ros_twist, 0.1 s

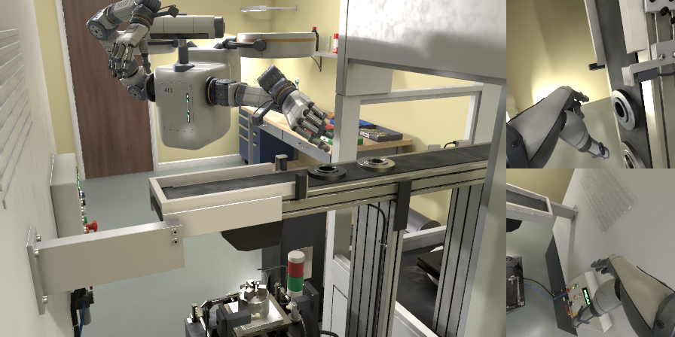R 381 50 855, 0 0 -100, 100 0 0, 96, tips 15 -12 123, 21 106 124, 4 106 125, -13 107 122, -28 104 102. L 483 652 735, -13 83 -55, -99 -15 0, 70, tips 16 12 123, 15 -102 125, 6 -44 74, -10 -40 66, -22 -39 60. Camera 1443 880 998, -87 -38 -32, -40 92 0

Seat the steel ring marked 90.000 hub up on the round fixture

right_twist: {linear: {x: 0.000, y: 0.000, z: 0.000}, angular: {x: 0.00, y: 0.00, z: 0.00}}
right_gripper: {position: 0.096}
right_thumb: {thumb_x: 0.000, thumb_y: 0.000, thumb_z: 0.000}
right_index: {index_x: 0.000, index_y: 0.000, index_z: 0.000}
right_middle: {middle_x: 0.000, middle_y: 0.000, middle_z: 0.000}
right_ring: {ring_x: 0.000, ring_y: 0.000, ring_z: 0.000}
right_little: {little_x: 0.000, little_y: 0.000, little_z: 0.000}
left_twist: {linear: {x: 0.019, y: -0.005, z: -0.158}, angular: {x: 0.01, y: 0.00, z: -0.20}}
left_gripper: {position: 0.070}
left_thumb: {thumb_x: 0.000, thumb_y: 0.000, thumb_z: 0.000}
left_index: {index_x: 0.000, index_y: 0.000, index_z: 0.000}
left_middle: {middle_x: 0.000, middle_y: 0.000, middle_z: 0.000}
left_ring: {ring_x: 0.000, ring_y: 0.000, ring_z: 0.000}
left_little: {little_x: 0.000, little_y: 0.000, little_z: 0.000}
